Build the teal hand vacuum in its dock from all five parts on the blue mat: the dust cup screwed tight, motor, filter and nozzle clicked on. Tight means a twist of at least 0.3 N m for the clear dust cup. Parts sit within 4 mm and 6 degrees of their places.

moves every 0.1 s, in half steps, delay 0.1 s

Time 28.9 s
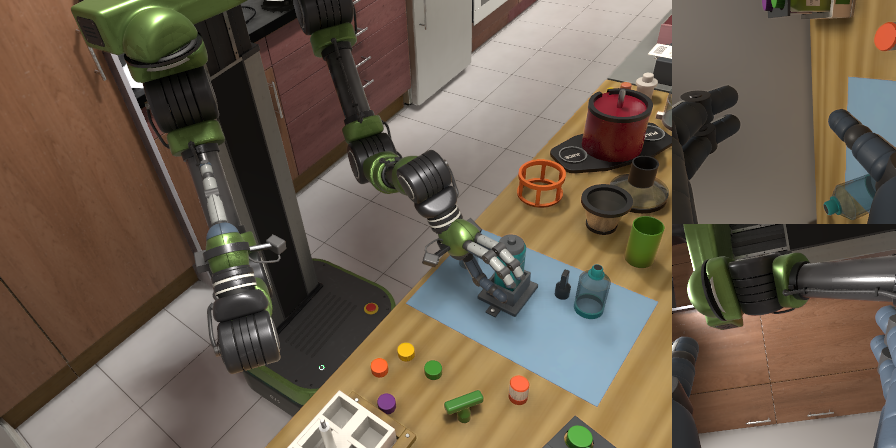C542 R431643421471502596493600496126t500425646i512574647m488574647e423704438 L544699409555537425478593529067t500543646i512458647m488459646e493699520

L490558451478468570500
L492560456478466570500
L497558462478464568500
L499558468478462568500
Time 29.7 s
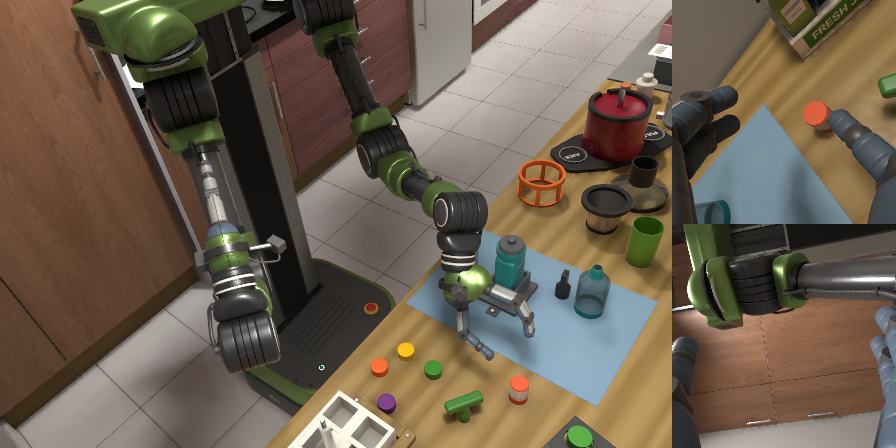C542 R431643421471502596493600496126t500425646i512574647m488574647e423704438 L543717397549558435417553485067t500543646i512458647m488459646e499692515

L507538487479454562500
L507534489479454562500
L505534490481456558500
L505532494482460554500
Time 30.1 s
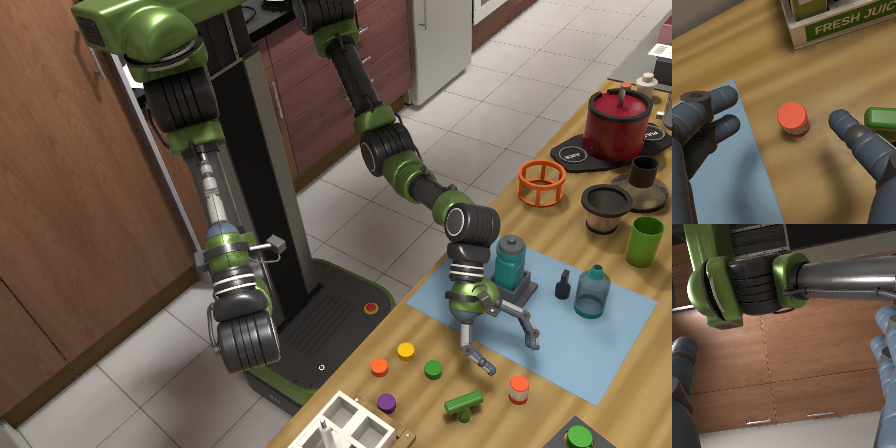C542 R431643421471502596493600496126t500425646i512574647m488574647e423704438 L544724394544567440411520458067t500543646i512458647m488459646e501691515

L506532496485470539500
L504530500490480527500
hold
L500510502497494506500
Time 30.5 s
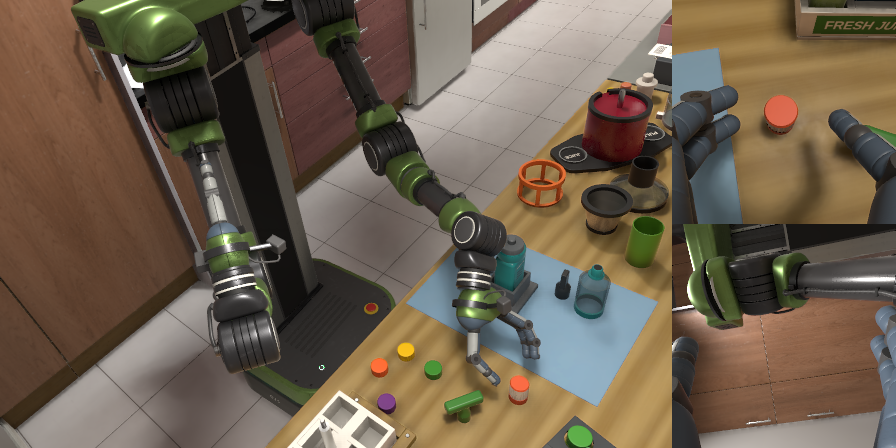C542 R431643421471502596493600496126t500425646i512574647m488574647e423704438 L544729394539571441416501446067t500543646i512458647m488459646e502690515

hold
hold
L498498504
hold
hold
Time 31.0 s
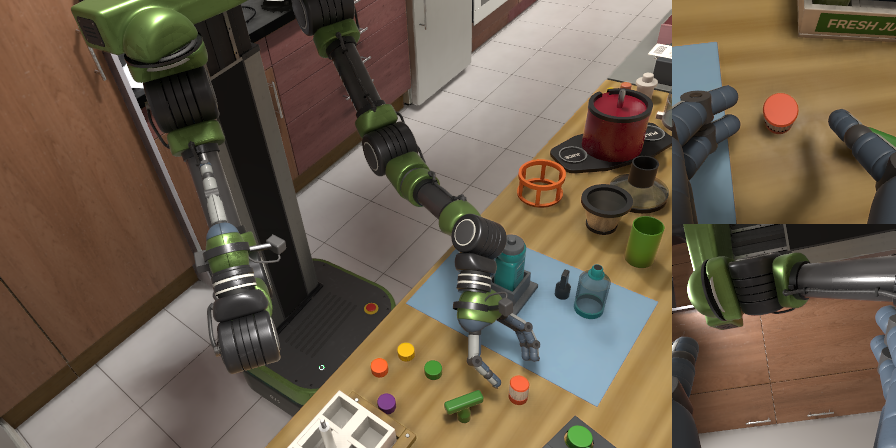C542 R431643421471502596493600496126t500425646i512574647m488574647e423704438 L544729394539571441417500444067t500543646i512458647m488459646e502691516

L500508500t500492500i500508500m500508500
L502520496500502500500t500497499i500503499m500503500
L507540489t500485497i500511498m500512498
L511552483t500495500i500505500m500505500
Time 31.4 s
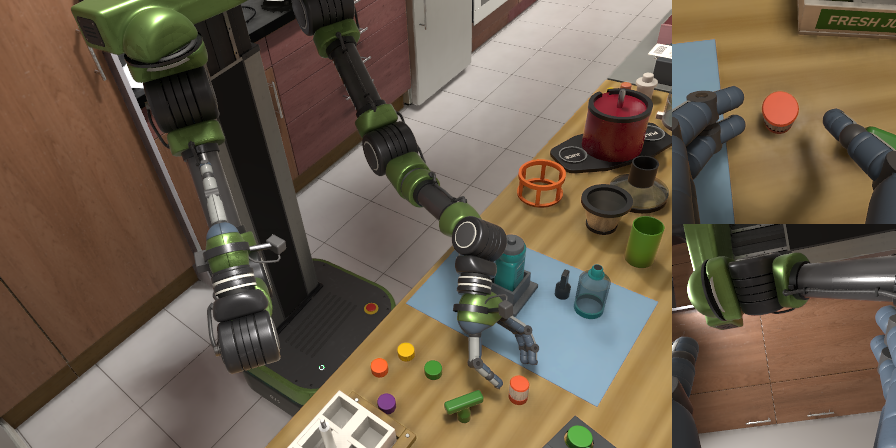C542 R431643421471502596493600496126t500425646i512574647m488574647e423704438 L545732393539571441417500445055t500537645i512464646m488465646e502689515

L511554487t500496500i500505500m500505500
L507544493t500497500i500503500m500503500
L502526500t500483496i500513498m500513498
Lt500495500i500504500m500503500
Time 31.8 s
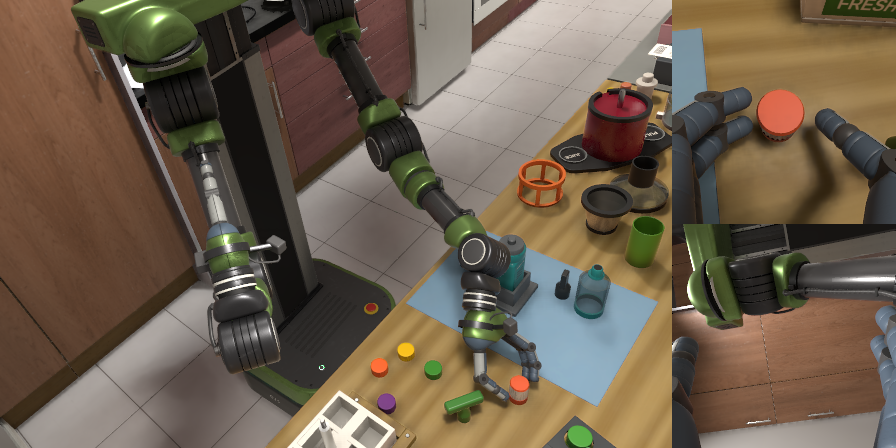C542 R431643421471502596493600496126t500425646i512574647m488574647e423704438 L546740390539571441416500445039t500528644i512471646m488472646e504684511

L498502504t500503502i500499501m500498501
Lt500509502i500495501
Lt500506501
hold
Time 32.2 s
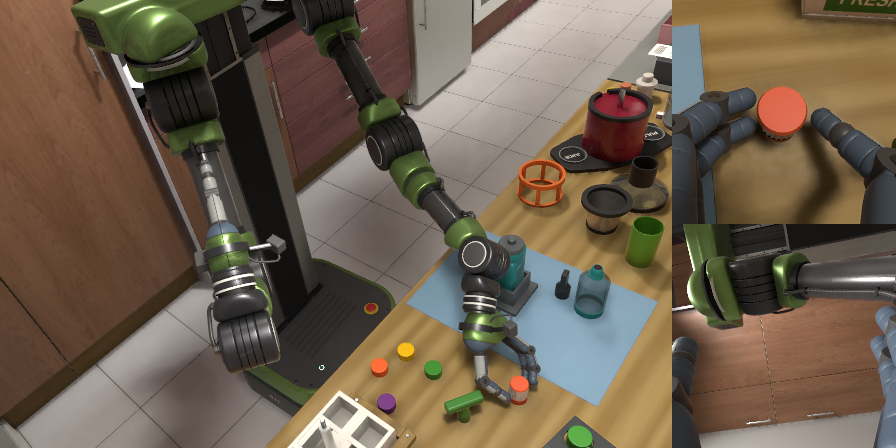C542 R431643421471502596493600496126t500425646i512574647m488574647e423704438 L546741390539571441416500445043t500531645i512471647m488471647e504684511

Lt500490500i500509500m500509500
L498498504t500488500i500512500m500512500
L498500504t500488500i500512500m500512500
Lt500497499i500503499m500503499
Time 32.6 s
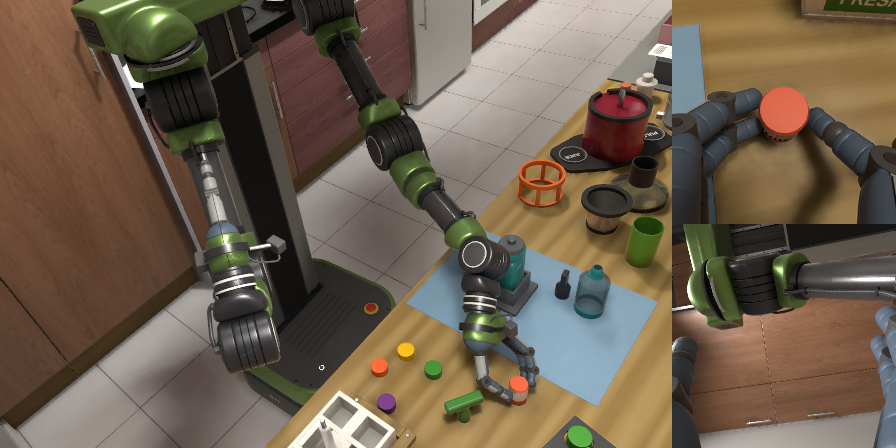C542 R431643421471502596493600496126t500425646i512574647m488574647e423704438 L546741390539571441416500445028t500523646i512478647m488478647e504684511

L498492504t500485494i500511496m500511496
L498478504t500473486i500520491m500520491
L500452504t500468482i500525489m500525489
L500420504t500470484i500525489m500525489
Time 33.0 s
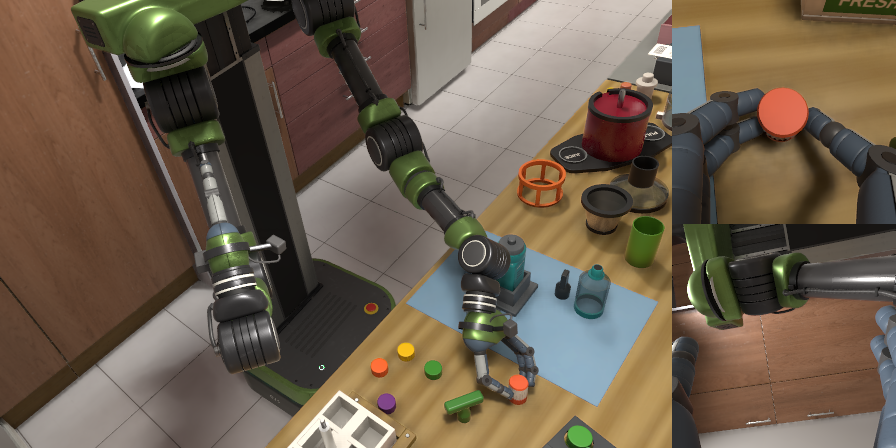C542 R431643421471502596492600496126t500425646i512574647m488574647e423704438 L546738390539571441416500445025t500520644i512478646m488478646e504685511

L501396508502500498500t500470485i500527489m500528489
L501380512i500528488m500528488
L502374520
L503374530
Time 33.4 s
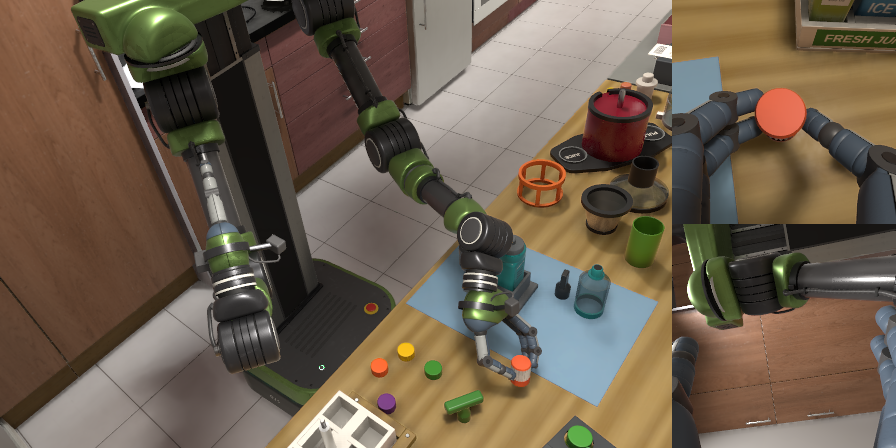C542 R431643421471502596493600496126t500425646i512574647m488574647e423704438 L546721391539571441416501445025t500520643i512478646m488478646e504687513

L506376546
R500498504 L509378563502500500500
L511390585502500498500
L515408609
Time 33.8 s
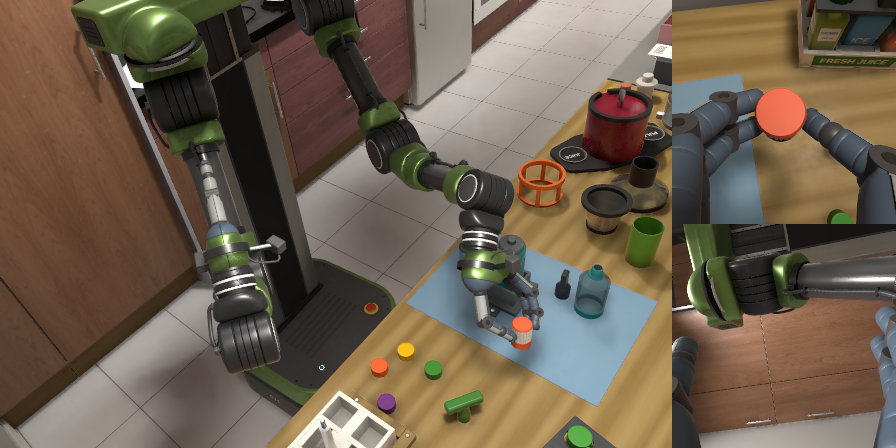C542 R431643421471502596493600496126t500425646i512574647m488574647e423704438 L547702400539571442416502445025t500520643i512478646m488478646e504690516

L517432629502500498500
L520456645
L521476655504500498500
L521492659
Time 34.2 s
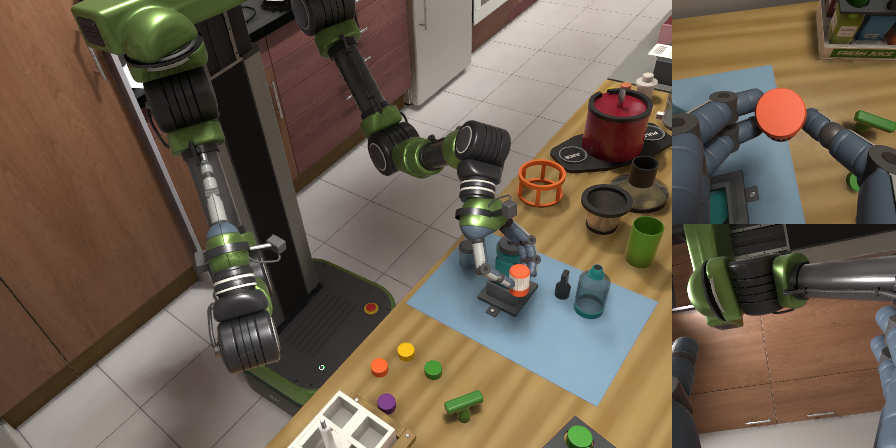C542 R431643421471502596492600496126t500425646i512574647m488574647e423704438 L550693421540571442416503445025t500520643i512478646m488478646e505699526

L521500655
L520504647
L517508625502500500500t500471486
L512510595
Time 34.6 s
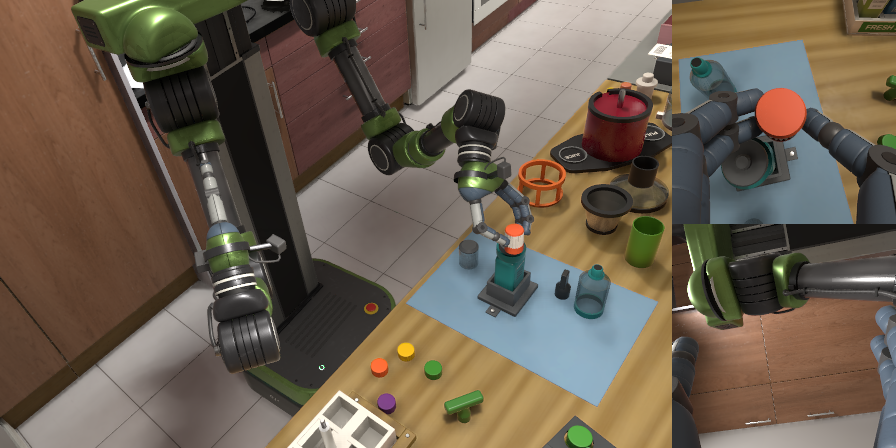C542 R431643421471502596492600496126t500425646i512574647m488574647e423704438 L553693444541571443416504445025t500520643i512478646m488478646e505708539

L507510562502500500500
L505508532
hold
hold
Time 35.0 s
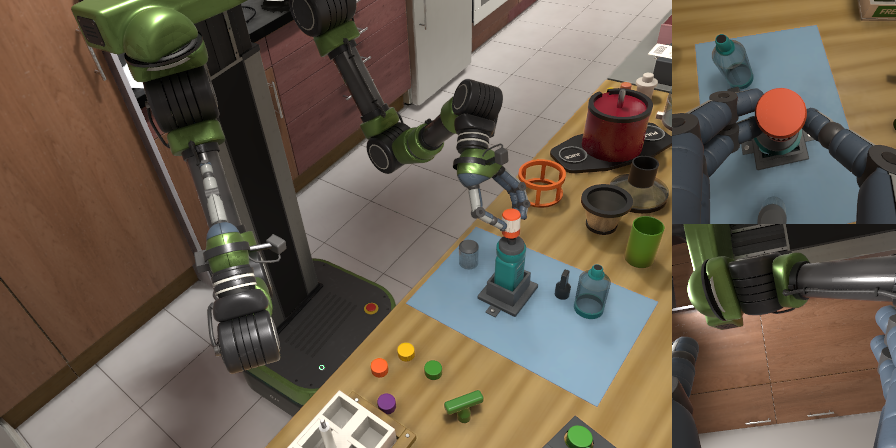C542 R431643421471502596493600496126t500425646i512574647m488574647e423704438 L554695451541572443416505445025t500520644i512478646m488478646e504710543

hold
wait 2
L502506502504500502500
L506516501506498503500
L506528501506498505500
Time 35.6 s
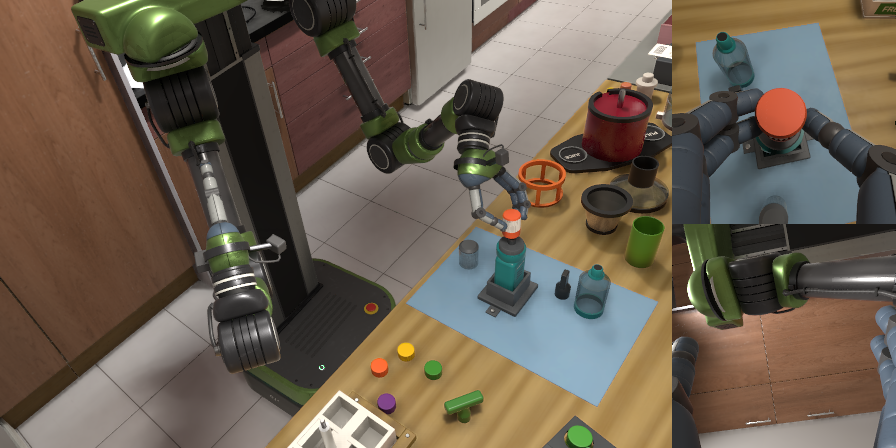C542 R431643421471502596493600496126t500425646i512574647m488574647e423704438 L555696451540573445416505445025t500520644i512478646m488478646e504710543

L504536502
L502542502502500502500
L500544504
L498542504t500472487
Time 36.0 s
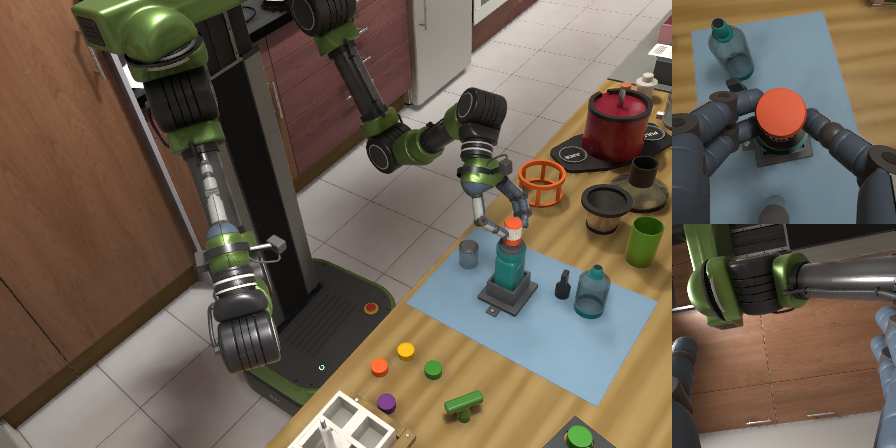C542 R431643421471502596493600496126t500425646i512574647m488574647e423704438 L555701451540574446417505445025t500520643i512478646m488478646e504711544

L500548504
L502546502t500470484i500527489m500527489
L502544502
hold
